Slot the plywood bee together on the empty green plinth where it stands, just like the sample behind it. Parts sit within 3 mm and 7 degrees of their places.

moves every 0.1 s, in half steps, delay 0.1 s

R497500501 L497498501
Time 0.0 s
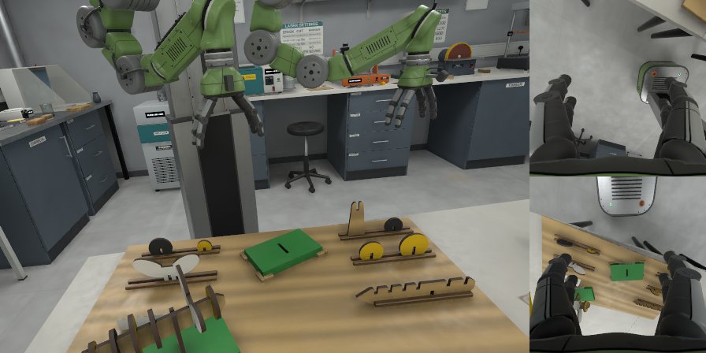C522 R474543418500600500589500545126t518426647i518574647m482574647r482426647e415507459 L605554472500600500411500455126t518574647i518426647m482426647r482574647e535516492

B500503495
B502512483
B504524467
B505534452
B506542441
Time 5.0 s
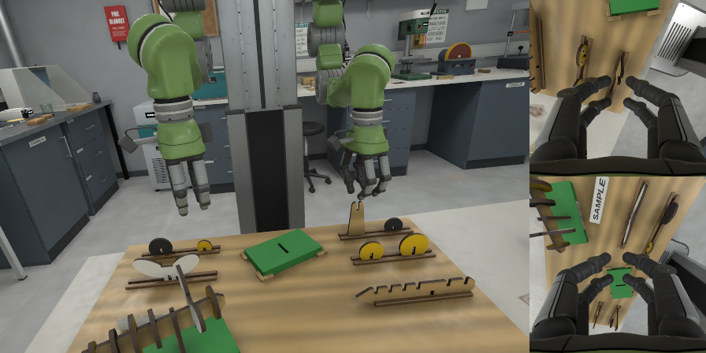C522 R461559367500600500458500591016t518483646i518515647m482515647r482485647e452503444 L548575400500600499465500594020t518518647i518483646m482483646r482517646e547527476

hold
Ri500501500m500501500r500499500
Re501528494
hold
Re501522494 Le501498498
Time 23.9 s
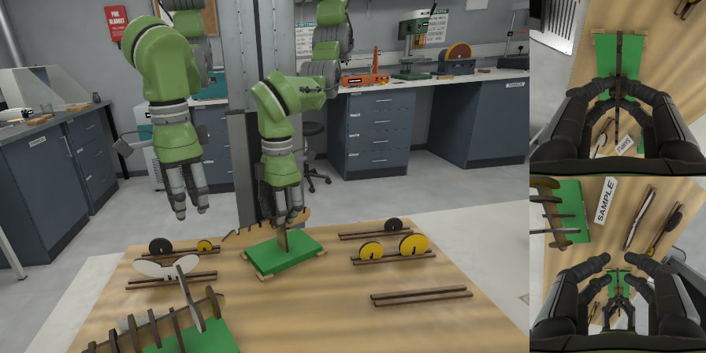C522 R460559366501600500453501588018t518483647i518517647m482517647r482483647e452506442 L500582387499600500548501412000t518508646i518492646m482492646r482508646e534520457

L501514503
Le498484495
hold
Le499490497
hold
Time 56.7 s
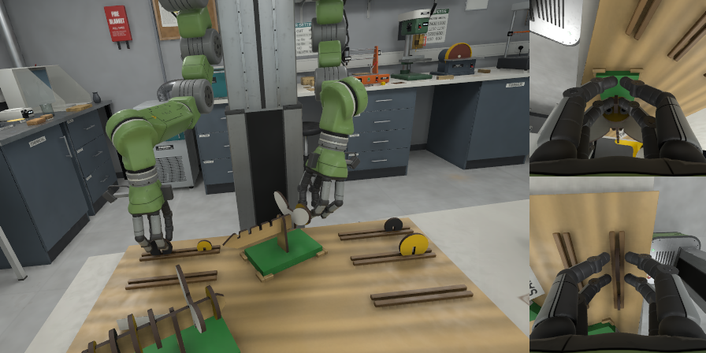C522 R430595393500600500494500600019t519482647i518518647m482518647r482482646e446526468 L520585398473595487545500411001t518509644i518492644m482489647r482507647e546526483

Lt500477488i500532479m500537476r500464475
Lt500483491i500524485m500532481r500469480
Rt500504500i500496500m500496500r500503500 Lt500491495i500515492m500523488r500477487
Rt500506500i500494500m500495500r500505500 Lt500498499i500505498m500513494r500486494
Rt500506500m500495500 Lt500505501i500496502m500504498r500495498
Rt500506500i500494500m500494500r500505500 Lt500504501i500496502
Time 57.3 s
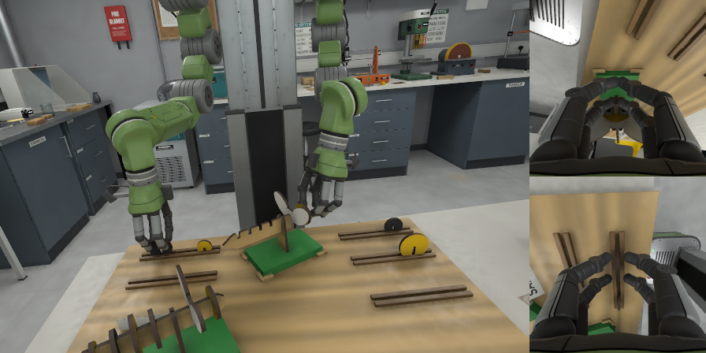C522 R430595393500600500494500600011t519487647i518514647m482514647r482485647e446526468 L520586398473595487545500411000t518507643i518495644m482490646r482506646e546526483

Rt500506500i500494500m500494500r500505500 Lt500503501
Rt500506500i500494500m500494500r500505500 Lt500495499i500506497m500513495r500487494
Rt500501499i500498499m500494499r500505500 Lt500485493i500521488m500527486r500474485
Ri500499499m500499499r500505500 Lt500477487i500532478m500537476r500464475
Rt500509496i500487495m500489495r500509496 Lt500482490i500525484m500533480r500468479
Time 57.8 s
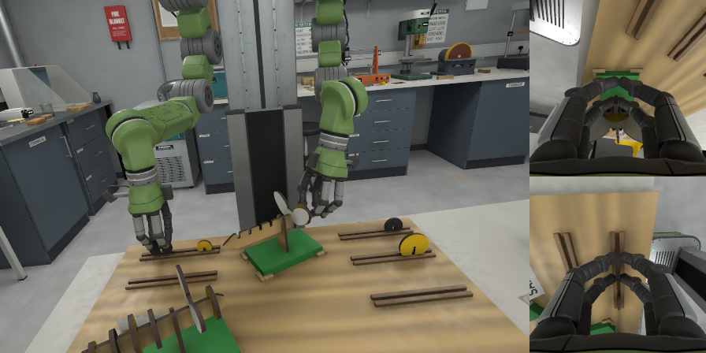C522 R430595393500600500494500600003t519491647i518510648m482509647r482490647e446526468 L520586398473595487545500411000t518506643i518496643m482490646r482506646e546526483

Rt500520490i500474486m500476486r500523487 Lt500490495i500515492m500524488r500476487
Rt500528485i500463476m500464476r500534477 Lt500497498i500506497m500515493r500486493
Rt500527484i500462474m500463475r500534477 Lt500504501i500496502m500505498r500496498
R502492501 Lt500504501i500496502m500505498
R507472499500506500500 Li500496502r500495498
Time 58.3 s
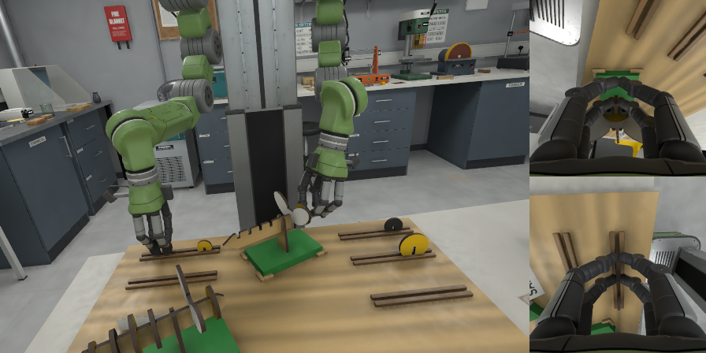C522 R430595393500600500494500600000t519493646i518509647m482508646r482492646e446526468 L520585398473595487545500411000t518509644i518494644m482489646r482507647e546526483

R520454497500514500500i500462474 Lt500495498i500506497m500513495r500487494
R548450493500524500500 Lt500484493i500521488m500526486r500474485
R574456488501532498500 Lt500477487i500532478m500537476r500463474
R584460485501536498500 Lt500483490i500525484m500532480r500467479
R585460483500538500500 Lt500490495i500516491m500524488r500476487
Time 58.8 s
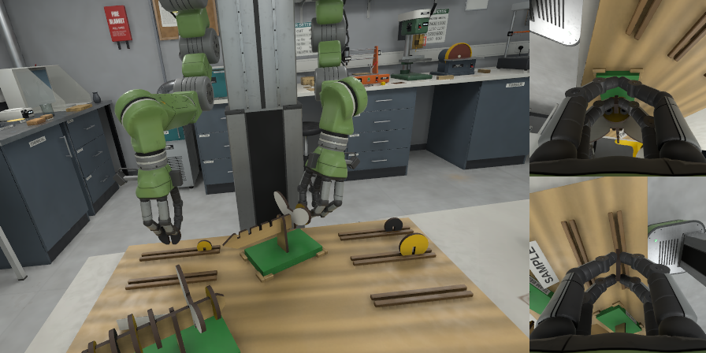C522 R442584391500600500514500599000t519494646i518509647m482508646r482492646e447524467 L520586398473595487545500411000t518506643i518496643m482490646r482506646e546526483

R587462484498538499500 Lt500497498i500506497m500514493r500486493
R586464486499536497500 Lt500504502i500496502m500504499r500495499
R586462486501536498500 Lt500504501i500496502r500495498
R587462484501538498500
R587462484501538498500 Lt500496498i500506497m500513494r500487494
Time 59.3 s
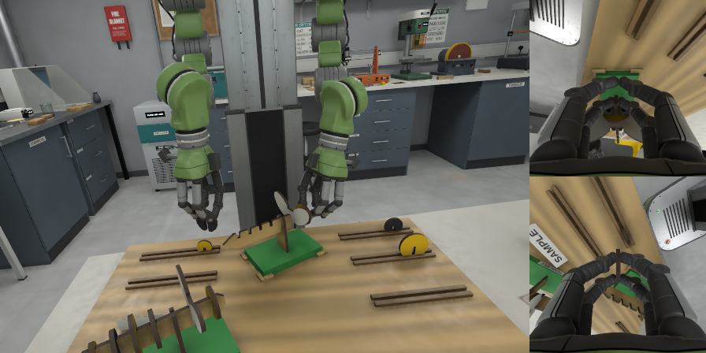C522 R463574387499600500544501590000t519494646i518509647m482508646r482492646e451522462 L521585398473595487545500411000t518509644i518493645m482489647r482507647e546526483

R584464485499538497500 Lt500485493i500521488m500527486r500474485
R584464485499536497500 Lt500477487i500532478m500537475r500464474
R582466486501536498500 Lt500482490i500525484m500533480r500468479
R579472487500538500500 Lt500490494i500516491m500524487r500476486
R569482488498536499500 Lt500497498i500506497m500514493r500486493
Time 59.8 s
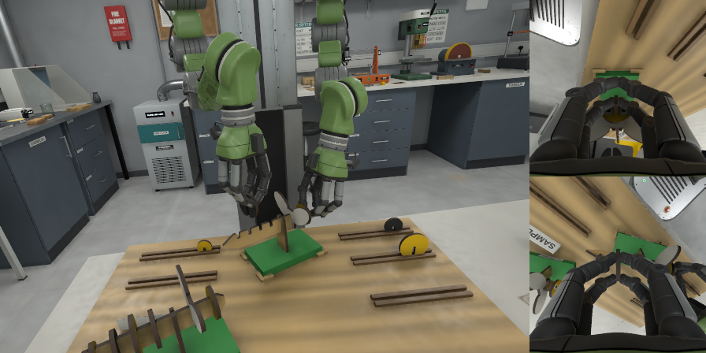C522 R489564382500600500575500566000t519494646i518509647m482508646r482492646e461519450 L521586398473596487545500411000t518506643i518496643m482490646r482506646e546526483

R544506493499530497500 Lt500504501i500496502m500505498r500495498
R519522498499522497500 Lt500504501i500495502r500495498
R504518500 Lt500503501
R499506502500504500500 Lt500496498i500506497m500513494r500487494
Lt500484493i500521488m500527486r500474485
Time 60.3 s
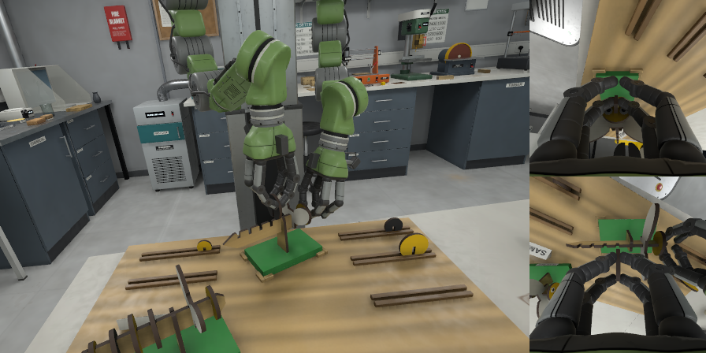C522 R497566380500600500587500549000t519494646i518509647m482508646r482492646e463520448 L521586398473595487545500411002t518510644i518492645m482489646r482507647e546526483

Lt500476487i500532478m500537476r500464474
Lt500482491i500525485m500533481r500468479
Lt500490495i500516492m500524488r500476487
Lt500498499i500506497m500514494r500485493
Lt500505502i500496502m500504499r500495499
Lr500495498
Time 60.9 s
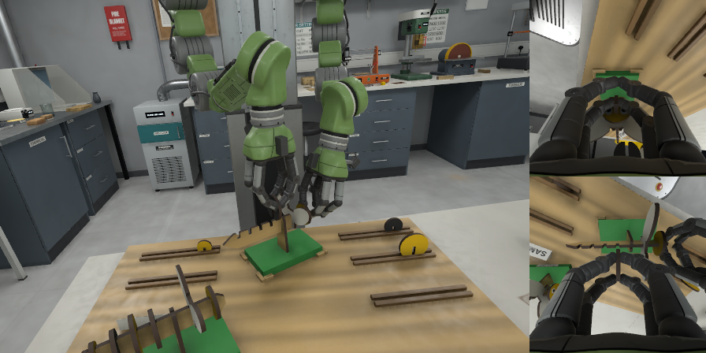C522 R497566380500600500587500549000t519494646i518509647m482508646r482492646e463520448 L521585398473595487545500411000t518507644i518494644m482489646r482507647e546526483

Lm500505498
Lt500494498i500508497m500515494r500486493
Lt500484492i500523487m500528485r500472484
Lt500477486i500532478m500537475r500463474
R497500505 Lt500483490i500524484m500532480r500468479
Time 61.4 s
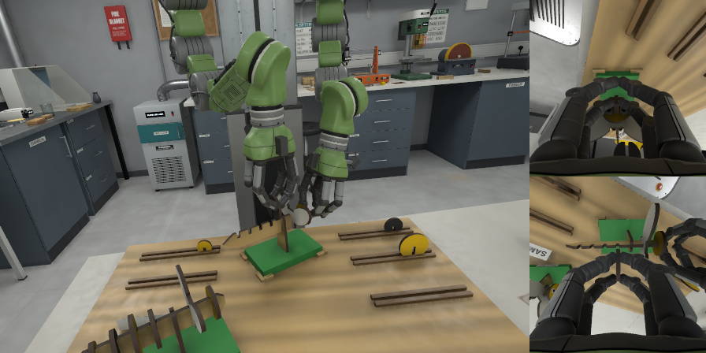C522 R497566380500600500587500549000t519494646i518509647m482508646r482492646e463520448 L521586398473595487545500411000t518506644i518496643m482490646r482506646e546526483

R492506516500496500500 Lt500490495i500514492m500523488r500477487
R487512525 Lt500498499i500505498m500513494r500486494
R489514521500496500500 Lt500504501i500496502m500504498r500495498
R493516514 Lt500504501i500496502m500505498
R496518507
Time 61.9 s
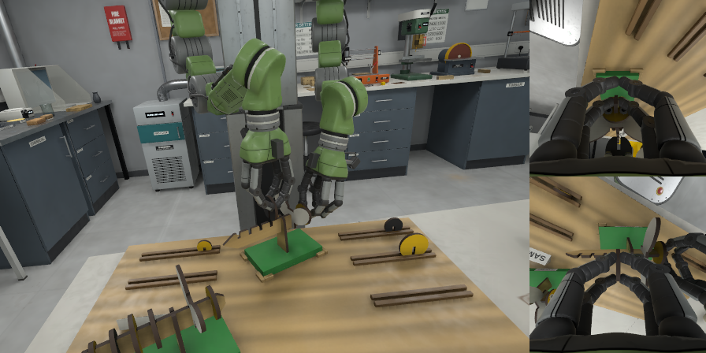C522 R495570384500600500586500551000t519494646i518509647m482508646r482492646e461523452 L521585398473595487545500411000t518509644i518494645m482489647r482507647e546526483

R498520504 Lt500495498i500506497m500514494r500487494
R500520500 Lt500484493i500521488m500527486r500474485
R499522502501500498500 Lt500476487i500531478m500537476r500464474
R499524502 Lt500482490i500525484m500533480r500468479
R497520501 Lt500490494i500516491m500524487r500476486
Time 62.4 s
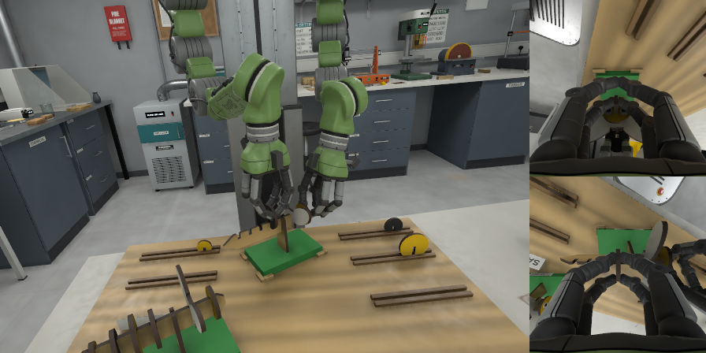C522 R495575384501600501586499551000t519494646i518509647m482508646r482492646e461525452 L521585398473595487545500411000t518505643i518496643m482490646r482506646e546526483

R497518501 Lt500497498i500506497m500515494r500486493
R499516502499500497500 Lt500505501i500496502m500505498r500496498
R499514502
R499514502 Lm500505498
R499510502 Lt500495498i500506497m500513494r500487494
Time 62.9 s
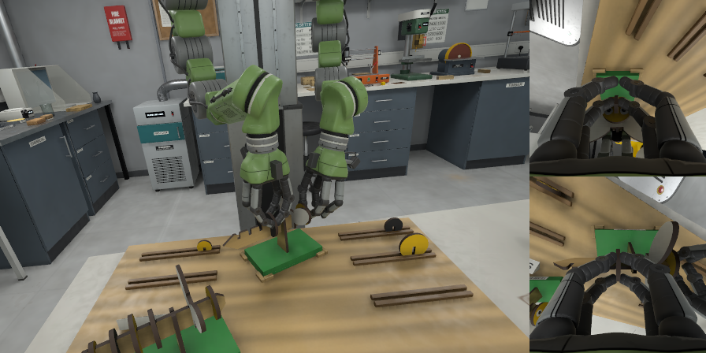C522 R495580384502600500586498551000t519494646i518509647m482508646r482492646e460526453 L521585398473595487545500411002t518510644i518492645m482489646r482507647e546526483

Lt500484493i500521488m500526486r500473485
Lt500476487i500531479m500537476r500463475
Lt500482490i500525484m500532480r500468479
Lt500490495i500516491m500524488r500477487
Lt500498498i500506497m500515494r500486493
Lt500505502i500496502m500505499r500496499
hold
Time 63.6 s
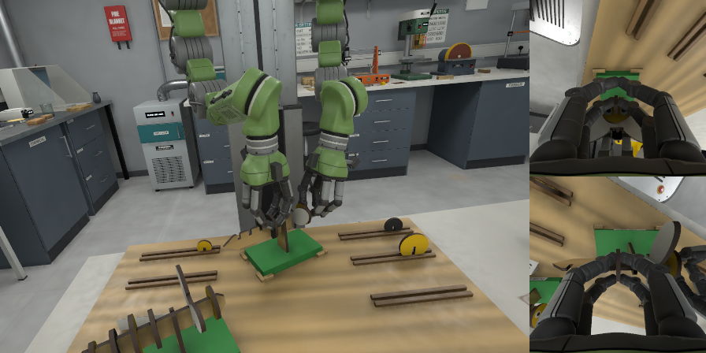C522 R495580384502600500586498551000t519494646i518509647m482508646r482492646e460526453 L521585398473595487545500411000t518506643i518495643m482490646r482506646e546526483

Ri500461473m500465477r500534477 Lt500503501r500495498
Lt500494497i500508496m500514493r500485493
Lt500483491i500522487m500528484r500472483
Lt500477487i500531479m500537476r500464475
Lt500483491i500524485m500532481r500469480
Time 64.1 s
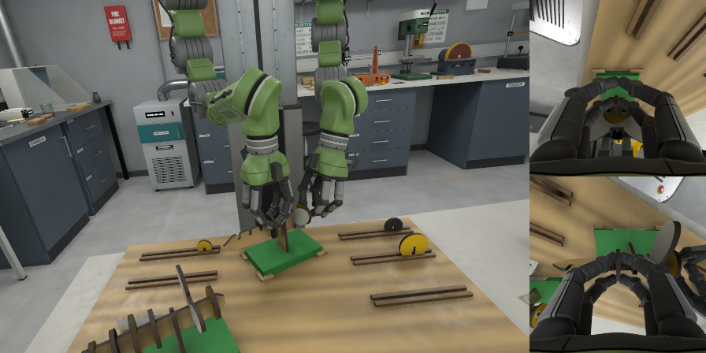C522 R495580384502600500586498551000t519494646i518509647m482508646r482492646e460526453 L521585398473595487545500411000t518507643i518495643m482490646r482506646e546526483

Lt500491495i500515492m500523488r500477487
Lt500498499i500505498m500513494r500486494
Lt500504501i500496502m500504498r500495498
Lt500504501i500496502
Lm500506498r500495498
Lt500495498i500506497m500514495r500487494
Lt500484493i500521488m500527486r500474485
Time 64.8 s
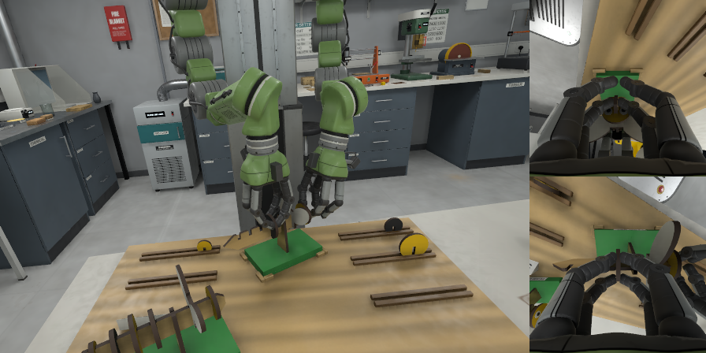C522 R495580384502600500586498551000t519494646i518509647m482508646r482492646e460526453 L521585398473595487545500411000t518509644i518493644m482489646r482506646e546526483

Lt500477487i500532479m500537476r500464475
Lt500481490i500526483m500534479r500466478
Lt500489494i500517490m500526486r500475485
Lt500496498i500508497m500517493r500484492
Lt500503501i500498502m500507498r500494498
Lt500504501i500496502m500505498r500495498
Li500496501r500495498
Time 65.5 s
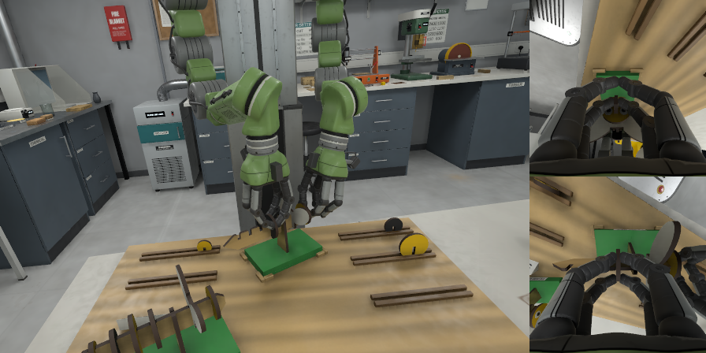C522 R495580384502600500586498551000t519494646i518509647m482508646r482492646e460526453 L521585398473595487545500411000t518508644i518494644m482489647r482507647e546526483

Rt500518490i500471483m500474485r500525485
R499500502t500505498i500491497m500492497r500508497 Lt500502501i500497501m500504499r500498499
R499498502t500499500i500501500m500501500r500499500 Lt500504501i500494501m500500499r500503499
Rt500499500i500501500m500501500r500499500 Lt500506502i500493502m500498500r500506500
Rt500499500i500502500m500501500r500499500 Lt500504501m500498500r500506500
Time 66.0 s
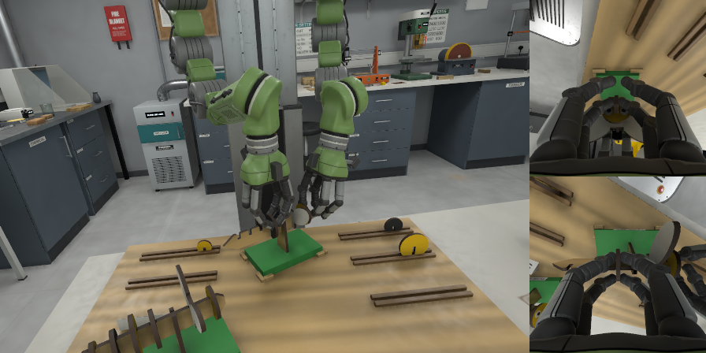C522 R495580384502600501586498551003t519491647i518511647m482510647r482490646e460526453 L521586398473595487545500411011t518513645i518487646m482488646r482509646e546526483

Rt500498499i500502499m500502499r500499499 Li500498501m500498500
R501494503t500497499i500503499m500503499r500497499 L501494503
R501470503t500497499m500504499 L504480505t500499500
R496450503500496500500t500498500i500502500m500502500 L506462505500498500500
R483450507500484500500t500498501m500501501r500500501 L503446504500496500500i500501500
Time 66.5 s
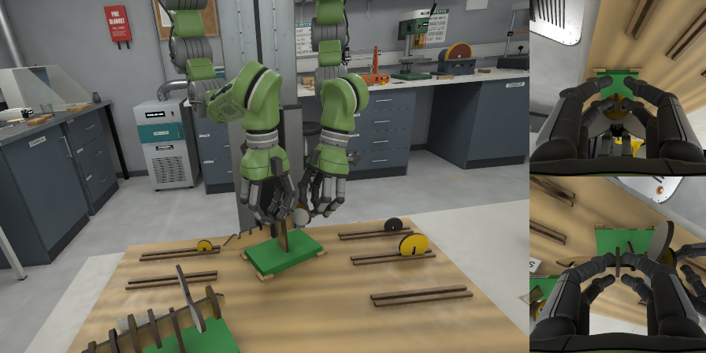C522 R495574384502600500585498552010t519488646i518514646m482513646r482487645e460525452 L521581398473595487546500411014t518515646i518485647m482486646r482514647e546525483

R467464512500472500500r500500501 L493442501500494500500
R449490516499464502500r500500501 L475462496500494500500t500499501
R438514520499462502500i500499500 L466486492500494500500
R434526520500462500500 L477498493
R433530521500462500500
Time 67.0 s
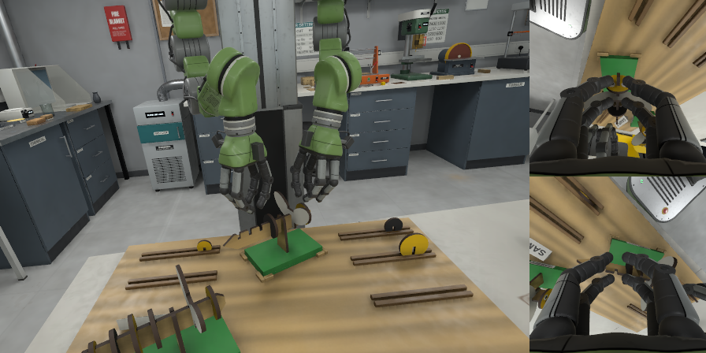C522 R481573388502600500565499576011t519486647i518514647m482513647r482487646e455524459 L517573397474595485550500413012t518514647i518486647m482486646r482514647e546524481

R433530521499462502500
R433532524498462504500
R436532523499462502500
R440534521499464502500
R457534514499468502500
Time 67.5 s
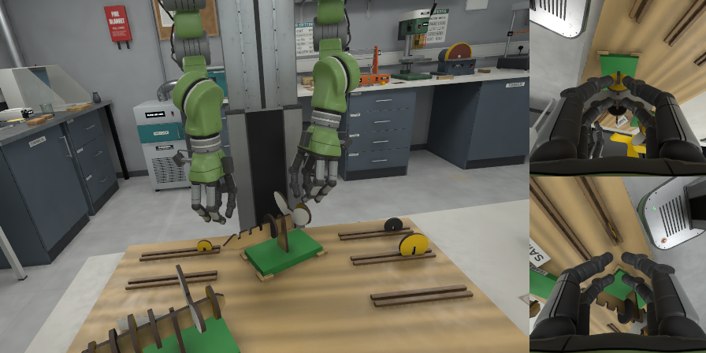C522 R465581393501600500537499593010t519486647i518513647m482513647r482487646e450526468 L517573397474595485550500413012t518514647i518486647m482486646r482514647e546524481

R473530509499476502500
R488518505499488502500
hold
hold
hold
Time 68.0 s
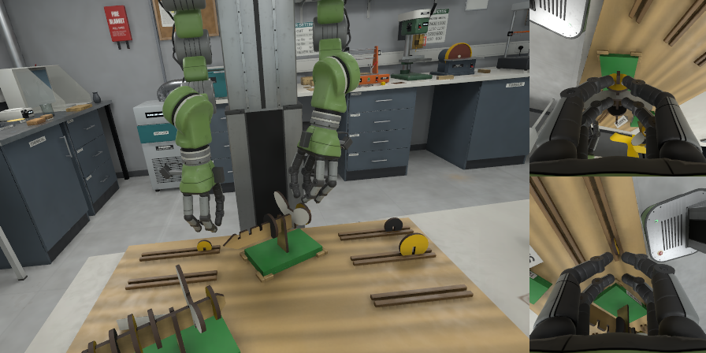C522 R460586395500600500523500597010t519486647i518513647m482513647r482487646e449527471 L517573397474595485550500413012t518514647i518486647m482486646r482514647e546524481

hold
R499504502500492500500t500497500i500503500m500503500r500497500 Lt500496500i500504500m500503501r500496500
R499512502500482500500t500495500i500505500m500505500r500495500 Lt500494500i500506500m500504501r500495500
R499518502500474500500 Lt500494500m500505500r500495500
R501524503500470500500 Lt500494500i500506500m500506500r500494500
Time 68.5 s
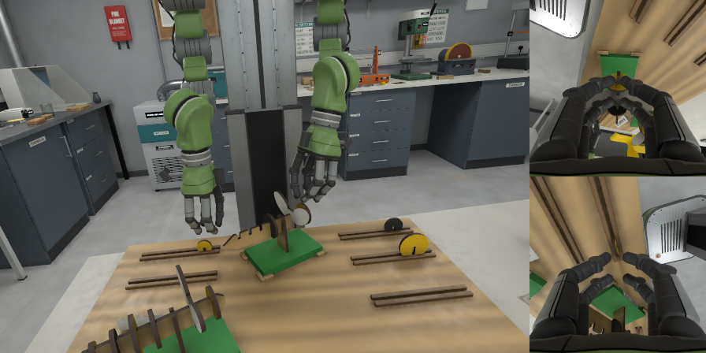C522 R460588395500600500512500599018t519482647i518517647m482517647r482483646e449528471 L516573397474595485550500413002t518508647i518490647m482489647r482510647e546524481

R501528503500472500500 L501504503i500506500m500506500r500495500
R502530501500476500500 L501510503t500496498i500506498m500506498r500494498
R500528500500484500500 L502512501t500487493i500519490m500518491r500483491
R499526502 L502512501498500499500t500493497i500510496m500509496r500492496
R499514502 Lt500495498i500507497m500506498r500495498
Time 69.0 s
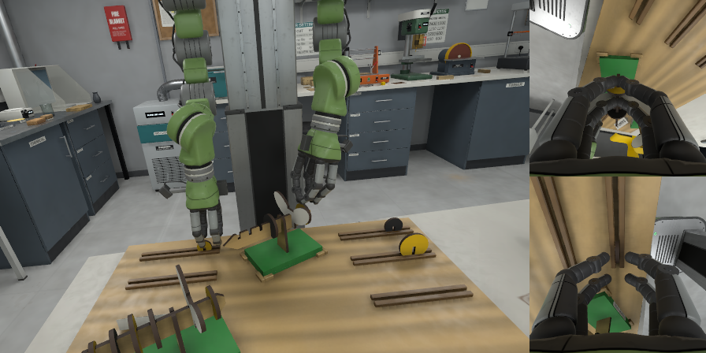C522 R460596395500600501494499600020t519482647i518518647m482518647r482482647e449529471 L517576396474595485550500413000t518505646i518494647m482494646r482505646e546524481

Li500506497m500505498
Lt500496498i500506497
Lr500495498
Lm500505498
hold
Li500506498r500496498
Lt500497498m500504498
Rt500504500i500497500m500497500r500503500 Li500505498
Rt500506500i500495500m500495500r500505500
Rm500495500
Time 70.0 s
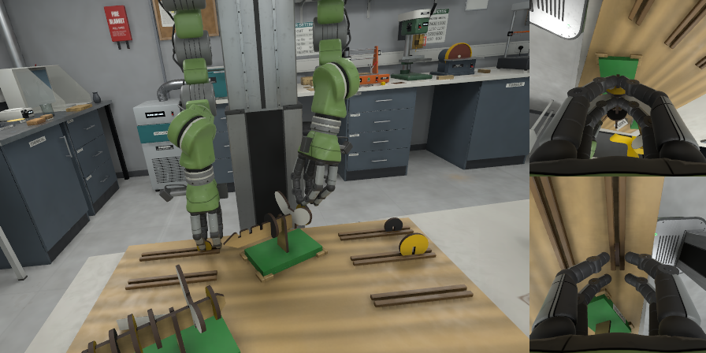C522 R460597395500600500494500600019t519482647i518518647m482518647r482482647e449529471 L517576397474595485550499413000t518506646i518493647m482494647r482506646e546524482

Rt500506500i500495500m500495500r500505500 Lm500504498
Rt500506500i500495500m500495500r500505500
Rt500506500i500495500m500495500r500505500
Rt500506500i500495500m500495500r500505500
Rt500501500i500499500m500495500r500505500 Lt500497498
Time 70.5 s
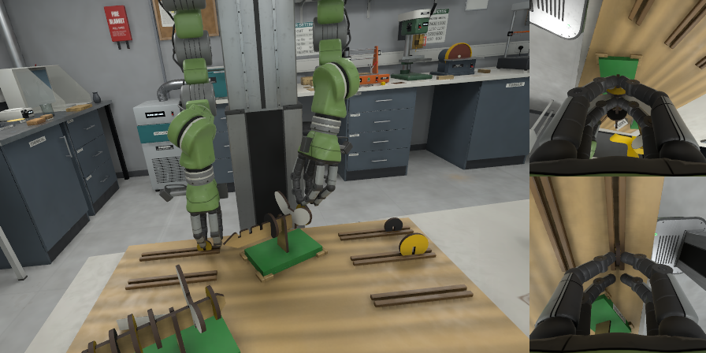C522 R460597395500600500494500600003t519492647i518511647m482510647r482490647e449529471 L517576397474595485550499413000t518506646i518494647m482494646r482506646e546524482

Rt500503499i500498499m500497500r500503500 Li500504498
Rt500512494i500483492m500486493r500513493
Rt500522488i500470483m500474484r500526484
Rt500527482i500461474m500466475r500534475
R501496503r500533477 Lt500497499r500497498
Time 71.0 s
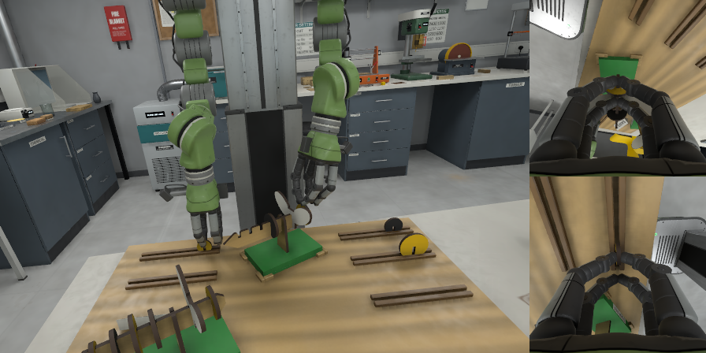C522 R460597395500600500494500600000t519494647i518510647m482505646r482495645e449529471 L517576397474595485550499413000t518506646i518494647m482494646r482506646e546524482

R501474503498506499500t500526484m500467477
R502450501498514499500
R505440494500524500500i500462475 Lm500503498
R515442485502532501500
R521452477502536501500
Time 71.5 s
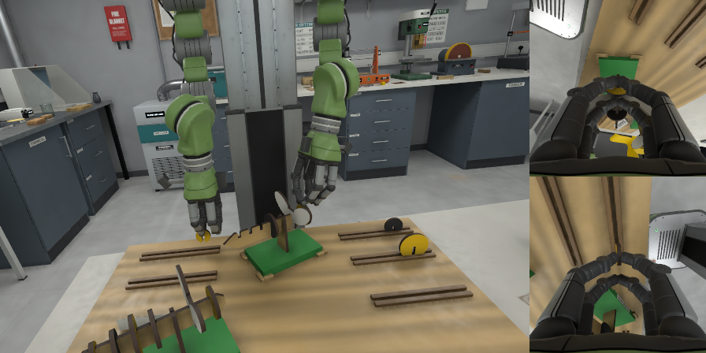C522 R461587394501600500507500600000t519495646i518510647m482505645r482495645e449527469 L517576397474595485550499413000t518506646i518494647m482494646r482507646e546524482

R526462471500536500500 Li500503498
R530468468500538500500
R530470468500538500500 Lt500498498
R530470468500536500500
R531472466500536500500
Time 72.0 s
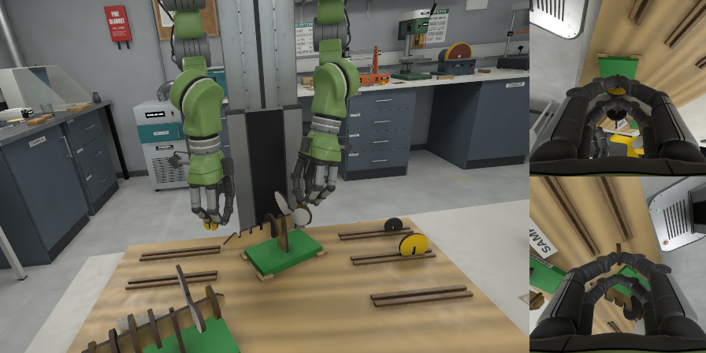C522 R468577385500600500541500591000t519495646i518510647m482505645r482495645e452525459 L517576396474595485550499413000t518506646i518493646m482493646r482506646e546524482

R532474465499536497500
R529474465499536497500
R531474466498536499500
R530476468500536500500
R530476468500536500500
